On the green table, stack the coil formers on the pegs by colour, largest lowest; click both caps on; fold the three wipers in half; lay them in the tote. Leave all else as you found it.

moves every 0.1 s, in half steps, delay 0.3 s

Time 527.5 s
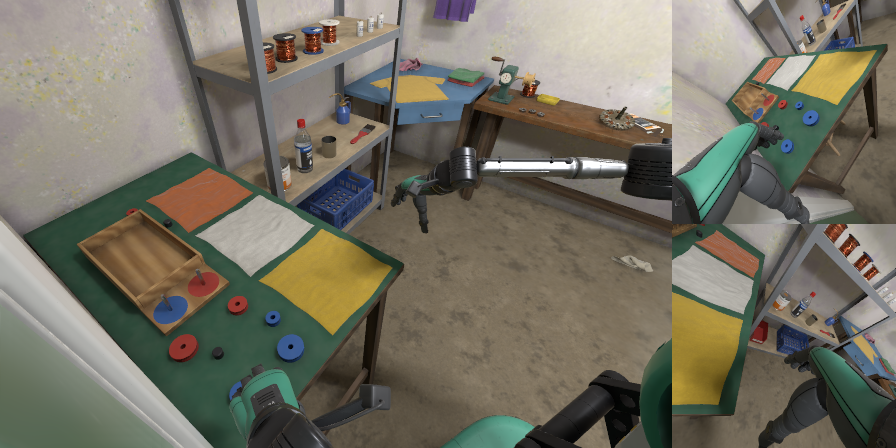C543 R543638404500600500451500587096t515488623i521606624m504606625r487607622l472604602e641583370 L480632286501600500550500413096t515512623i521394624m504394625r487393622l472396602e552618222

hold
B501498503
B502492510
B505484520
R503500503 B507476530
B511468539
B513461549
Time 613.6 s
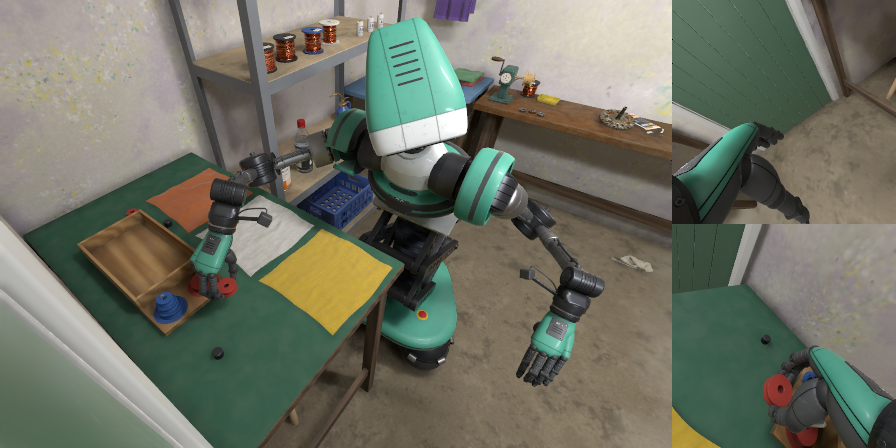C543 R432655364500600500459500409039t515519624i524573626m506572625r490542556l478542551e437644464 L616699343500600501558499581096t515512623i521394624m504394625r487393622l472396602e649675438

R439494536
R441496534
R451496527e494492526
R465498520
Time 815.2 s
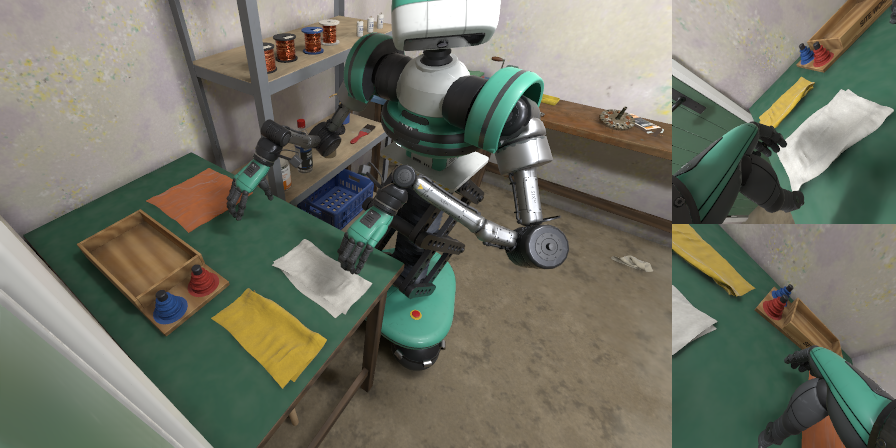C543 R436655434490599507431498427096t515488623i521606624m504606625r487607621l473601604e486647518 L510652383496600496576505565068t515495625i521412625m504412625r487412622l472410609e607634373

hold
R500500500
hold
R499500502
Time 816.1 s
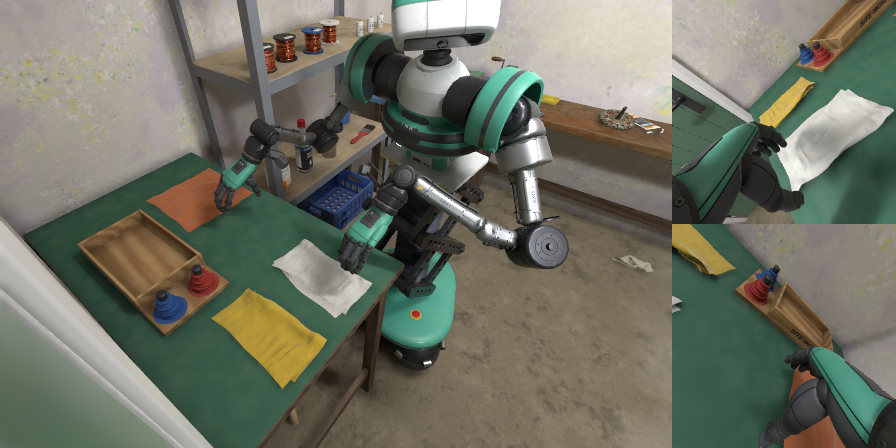C543 R426656439488599510427499432096t515488623i521606624m504606625r487607621l473601604e484646519 L510652383496600496576505565068t515495625i521412625m504412625r487412622l472410609e607634373

R453514526503508503500
R453514526505508504500
R453514526505506504500
R454516527505506504500
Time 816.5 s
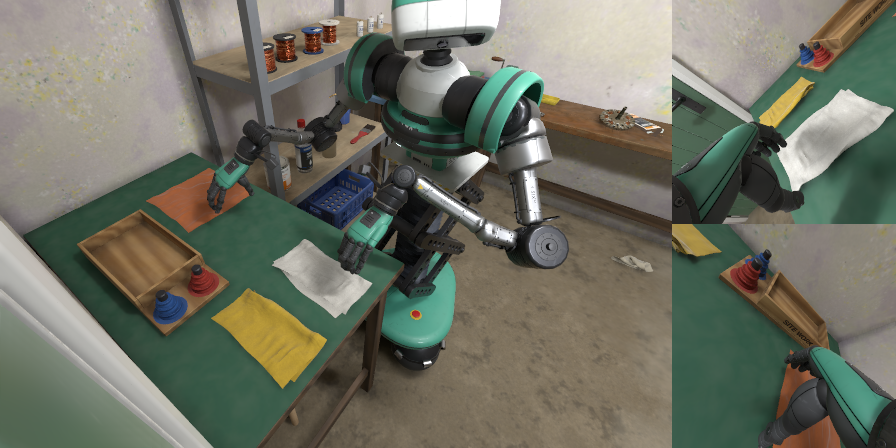C543 R419658444487598513425499434096t515488623i521606624m504606625r487607621l473601604e482645521 L510652383496600496576505565068t515495625i521412625m504412625r487412622l472410609e607634373

R454518527503508503500
R458526525503508503500
R464530522503506503500
R479532516503504503500
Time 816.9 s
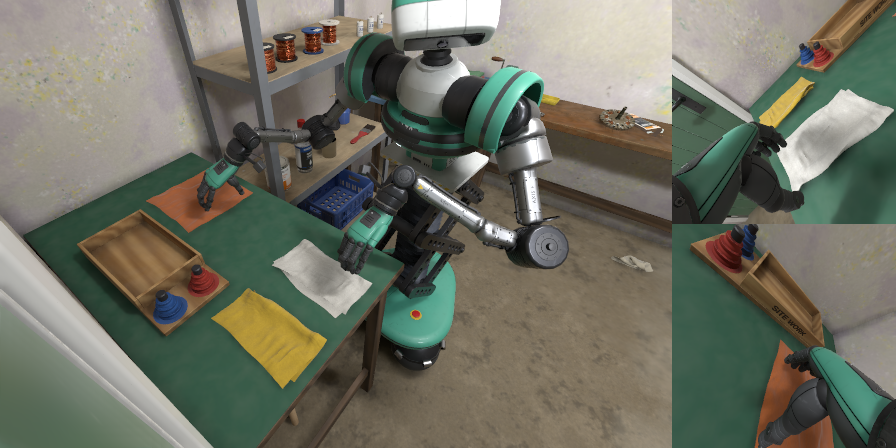C543 R409661449486598517422499438096t515488623i521606624m504606625r487607621l473601604e480643522 L510652383496600496576505565068t515495625i521412625m504412625r487412622l472410609e607634373

R492528506
R500518500
hold
hold
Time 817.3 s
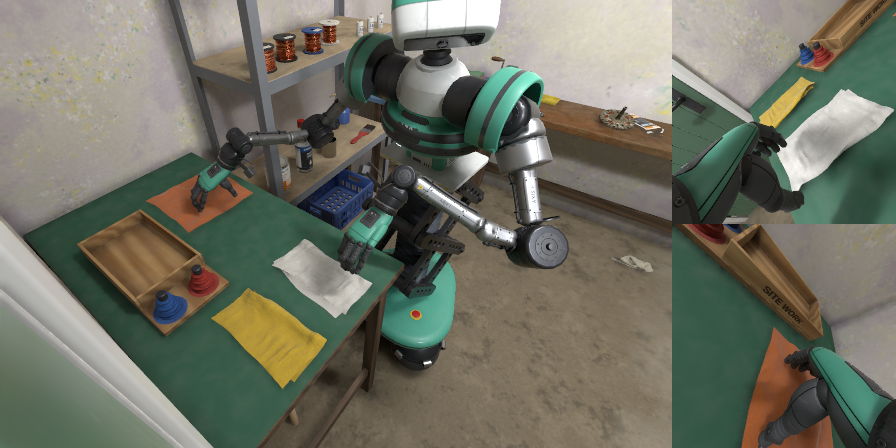C543 R402667454486597520419500442096t515488623i521606624m504606625r487607621l473601604e480642522 L510652383496600496576505565068t515495625i521412625m504412625r487412622l472410609e607634373

hold
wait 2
R502504501499500502500
R502508501497500503500
R502508501496500502500
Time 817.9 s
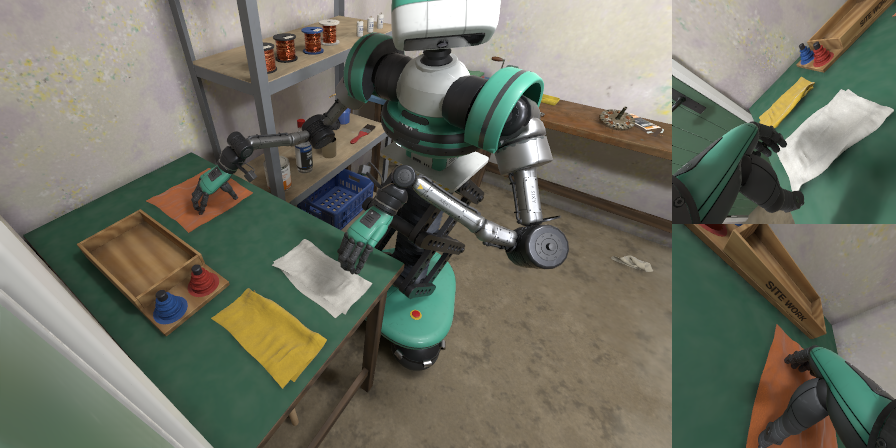C543 R402670454485597520419500442096t515488623i521606624m504606625r487607621l473601604e481643522 L510652383496600496576505565068t515495625i521412625m504412625r487412622l472410609e607634373

R500506500
R500506500
hold
R500506500
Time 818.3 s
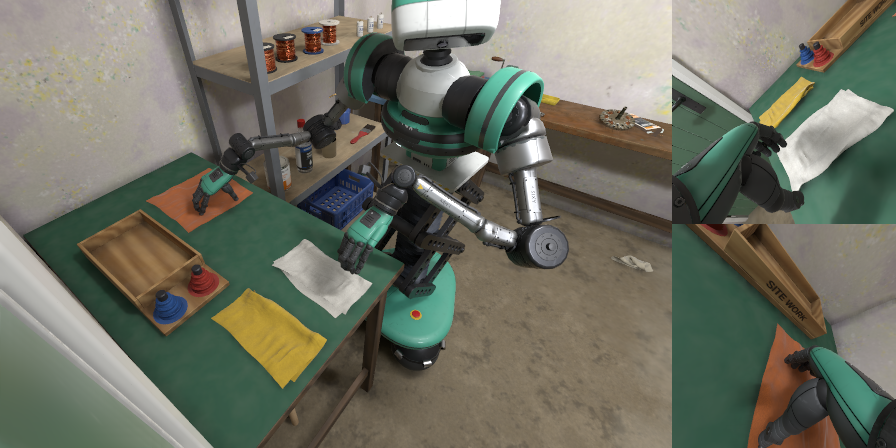C543 R402671454484597518419497442096t515488623i521606624m504606625r487607621l473601604e482644523 L510652383496600496576505565068t515495625i521412625m504412625r487412622l472410609e607634373

hold
hold
hold
hold
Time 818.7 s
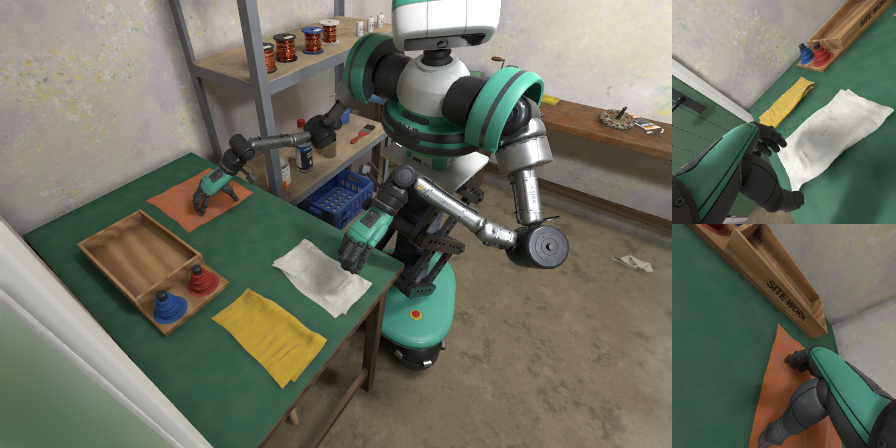C543 R402672454484597518419498442096t515487623i521606624m504606625r487607621l473601604e482644523 L510652383496600496576506565068t515495625i521412625m504412625r487412622l472410609e607634373

R502504501
R504504498
R509504495t501501500
R515504491
R520504485
R527504480t504500500
R530504476t505500500i501499500
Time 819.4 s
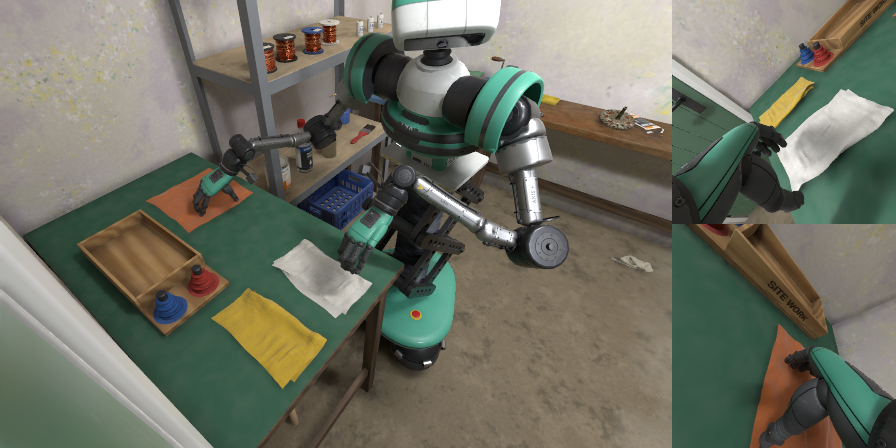C543 R402672453484597518419498442096t513488623i521606624m504606625r487607621l473601604e482644523 L510652383496600496576505565068t515495625i521412625m504412625r487412622l472410609e607634373

R534504474t506500500
R536504472t507499500
R540506471500500500500t507500500i501499501
R539504472t507501500
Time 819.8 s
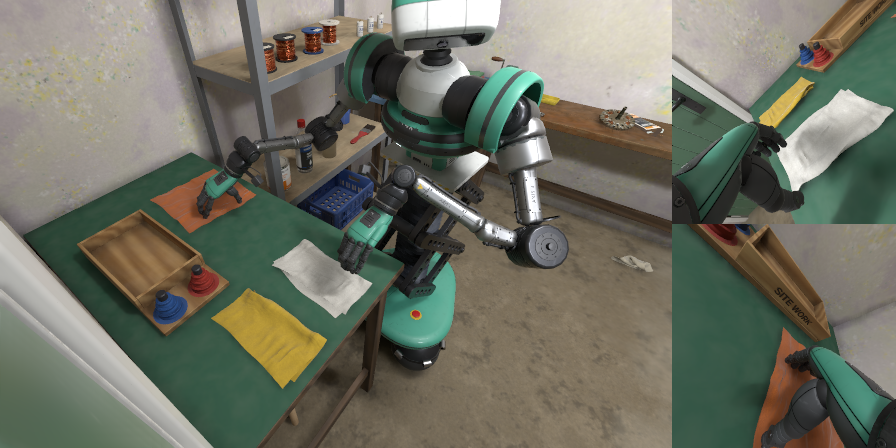C543 R406672450484597518419497442096t512489622i520607624m504606625r487607621l473602604e484645522 L510652383496600496576505565068t515495625i521412625m504412625r487412622l472410609e607634373

R536504472t508501500i501498501
R530506476t508502501
R521506484
Rt508501501i502498501
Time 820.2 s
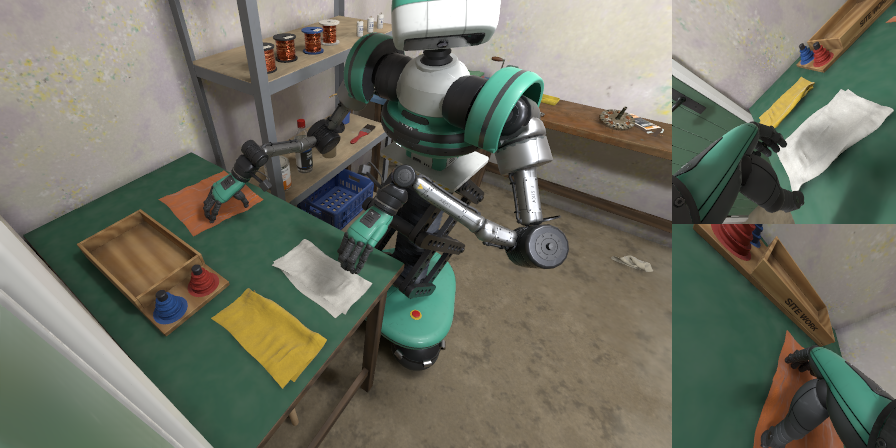C543 R413672445484597518419497442096t513490622i521607624m504606625r487607621l472602604e486647520 L510652383496600496576506565068t515495625i521412625m504412625r487412622l472410609e607634373

Rt509501500
Rt510500500
hold
Rt510501501
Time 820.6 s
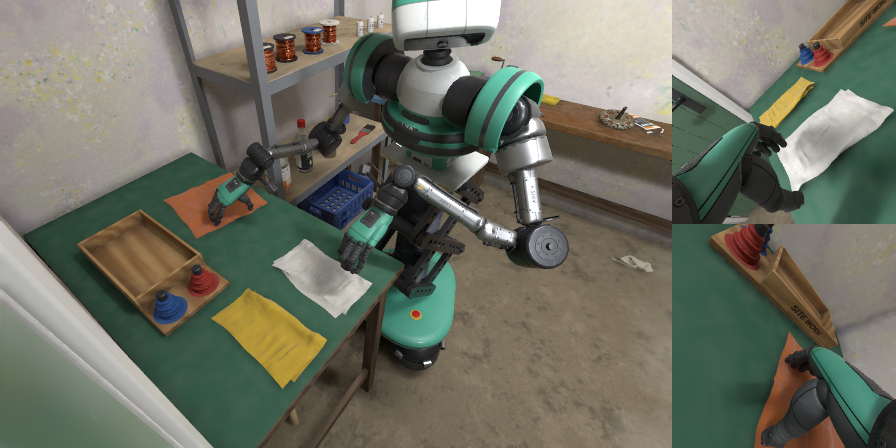C543 R417671442484597518419497442096t513491623i521606624m504606625r487607621l472602603e487648518 L510652383496600496576506565068t515495625i521412625m504412625r487412622l472410609e607634373

hold
Ri502498501
hold
Rt510500500
Ri501498501
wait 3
Rt508501500
hold
Rt507501500
hold
Rt506501500
hold
Rt506501500
Rt505501500
Ri501497501
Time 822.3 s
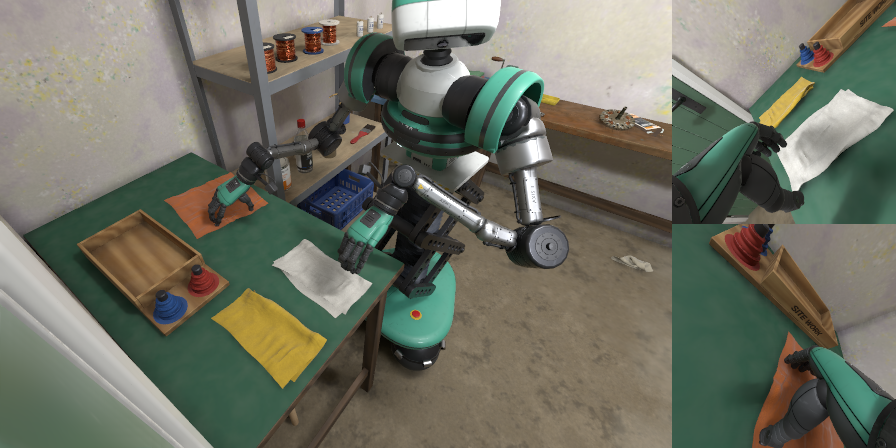C543 R417671442484597518419497442096t515491622i521606624m504606625r487607621l472603603e487648518 L511652383496600496576506565068t515495625i521412625m504412625r487412622l472410609e607634373

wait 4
Rt505501500
hold
hold
hold
Rt504501501
hold
hold
hold
Ri501496501
hold
Ri501495501
Ri501495501
Ri501494502
Ri501493502
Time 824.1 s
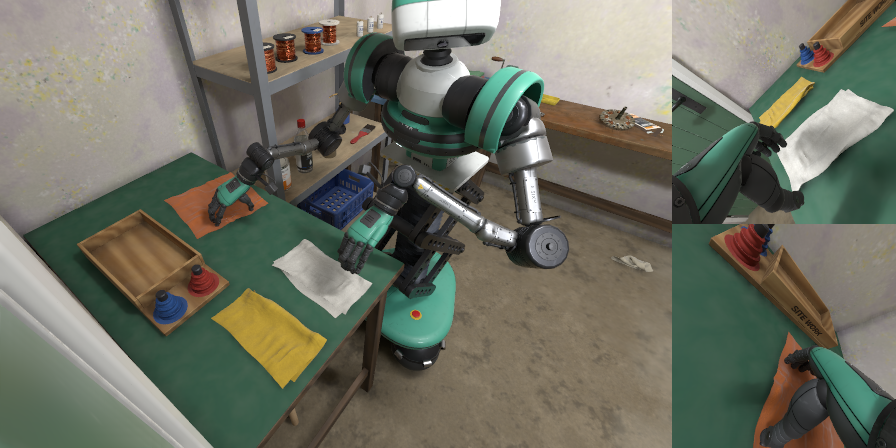C543 R417671442484597518419497442096t514490622i521605624m504606625r487607621l472603603e487648518 L510652383496600496576506565068t515495625i521412625m504412625r487412622l472410609e607634373

Ri501491502
Ri501491502
Ri501491502
Ri501491502
Ri500491502
hold
Ri500490502
hold
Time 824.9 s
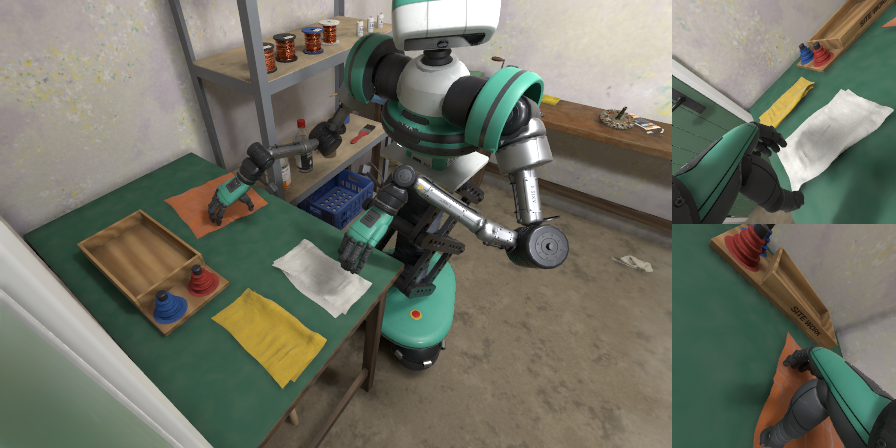C543 R417671442483597518419497442096t514490622i521599626m504606625r487607621l472603603e487648518 L510652383496600496576506565068t515495625i521412625m504412625r487412622l472410609e607634373

Ri501491502
Ri501492502
hold
Rt504502500i501494501
R503508500i501495501
Rt504501500
Ri501495501
hold
Ri501496500
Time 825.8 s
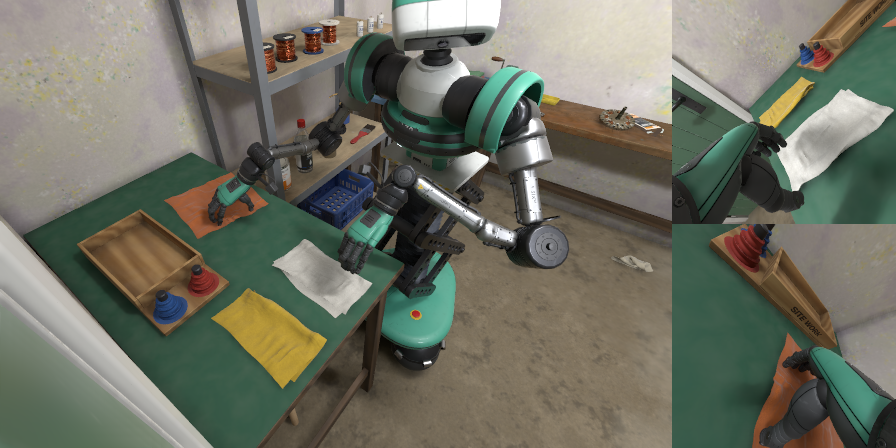C543 R417671442483597517419496442096t515491622i521598626m504606625r487607621l472603603e487648518 L511652383496600496576506565068t515495625i521412625m504412625r487412622l472410609e607634373

hold
R504508498500500497500i501496501
R504508498497500495500i501493502
R505508497495498491500i501492502
R508508494493498489500i501494501
R509508492495498488500i502495501
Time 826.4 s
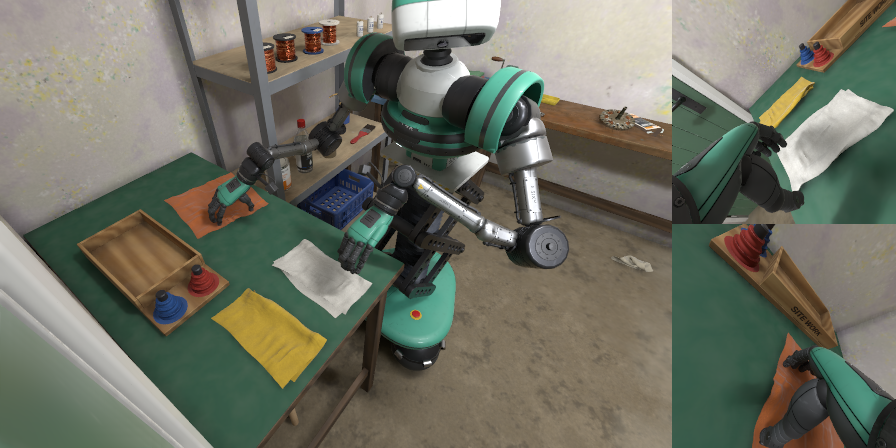C543 R417671442484597517419497442096t515491622i520598626m504606625r487607621l472603603e487648518 L510652383496600496576506565068t515495625i521412625m504412625r487412622l472410609e607634373

R513508490495496488500
R516508487496494489500t502500500i504495501
R521508481496492492500t499498501
R525508479496490492500t497497500
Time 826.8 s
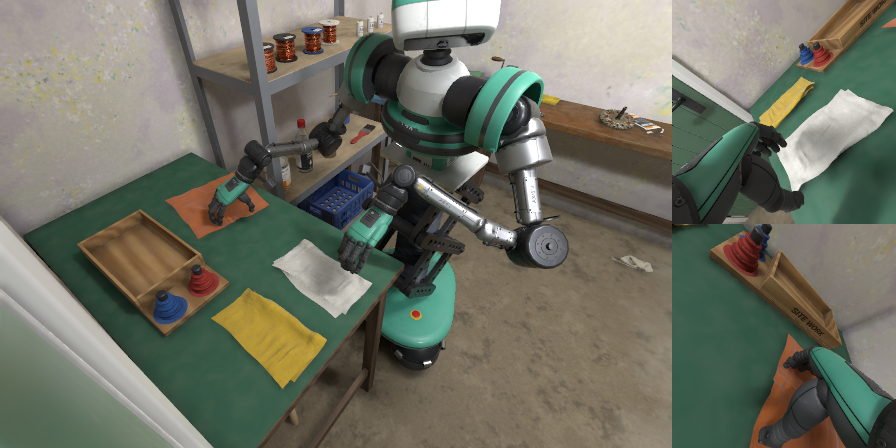C543 R418671441490599512419499442095t518491622i519597626m504606625r487607621l472603603e487648518 L510652383496600496576506565068t515495625i521412625m504412625r487412622l472410609e607634373

R525508479498490493500t497497500i504494501
R525508479498490493500i505494502
R525510479498490493500
R525510479499488492500i505496501
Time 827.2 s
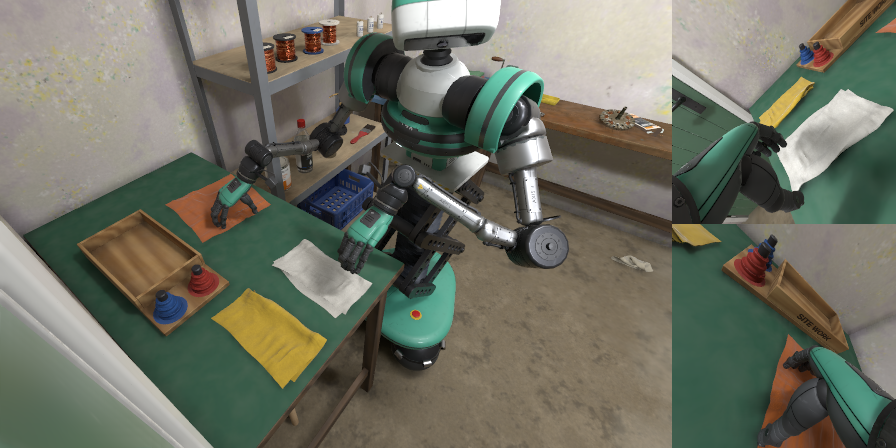C543 R421671438493599508421499438096t516489623i519596626m504606625r487607621l472603603e488648517 L510652383496600496576506565068t515495625i521412625m504412625r487412622l472410609e607634373

R526510478499488492500i505498500
R526510478499490492500i505500500
R526510478498490493500
R522510482498490493500
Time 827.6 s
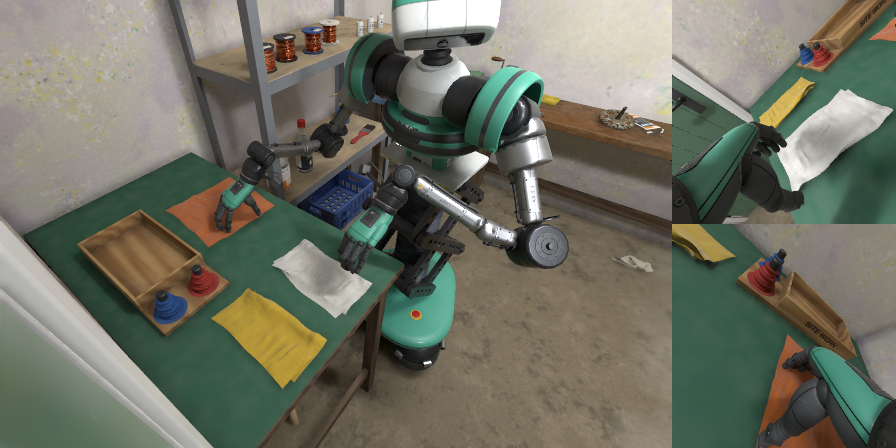C543 R425671434494600505425499434096t515488623i520595627m504606625r487607621l472603603e488649517 L510652383496600496576506565068t515495625i521412625m504412625r487412622l472410609e607634373

R519508487499492494500i504499500
R513508490i504499500
R508508494501496496500
hold
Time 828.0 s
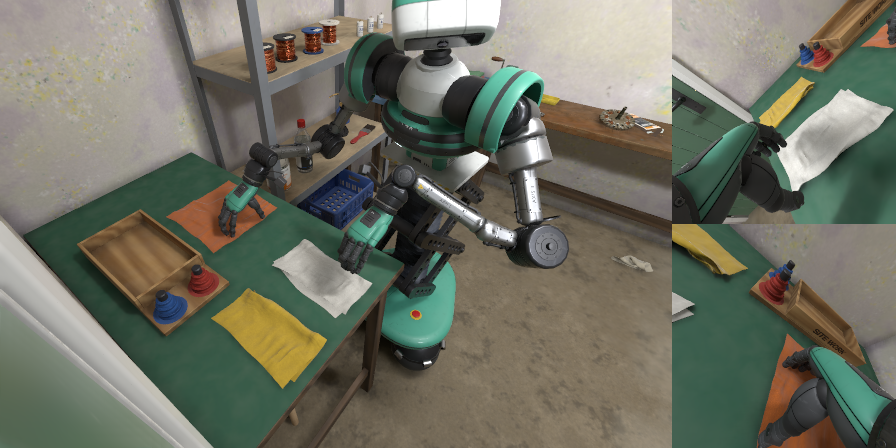C543 R429671430496600502428499430096t515488623i521597626m504606625r487607621l472603603e489649516 L510652383496600496576506565068t515495625i521412625m504412625r487412622l472410609e607634373

R505508497m501500500
hold
Ri503498501m501500501
Ri503497501
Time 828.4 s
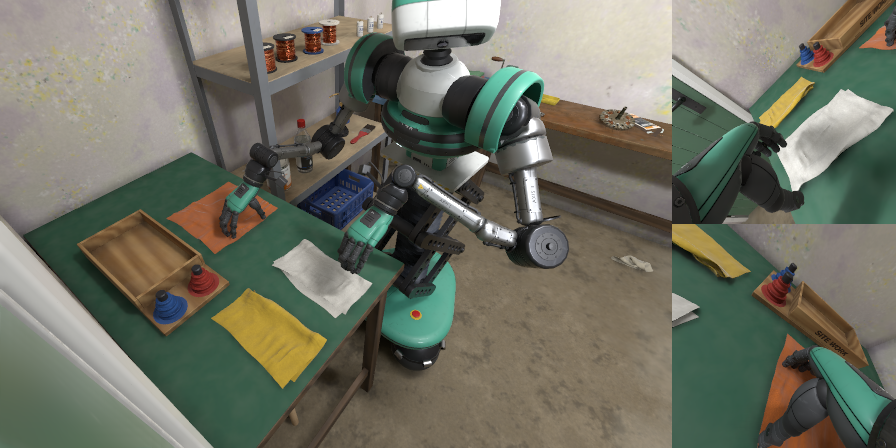C543 R430671430497600502429499430096t515488623i522598626m504606625r487607621l472603603e489650515 L510652383496600496576506565068t515495625i521412625m504412625r487412622l472410609e607634373

Ri502497501
hold
Rm501501500
Ri502498500
hold
Ri501499500
hold
Ri501498501
hold
R504508498
Ri501498500
hold
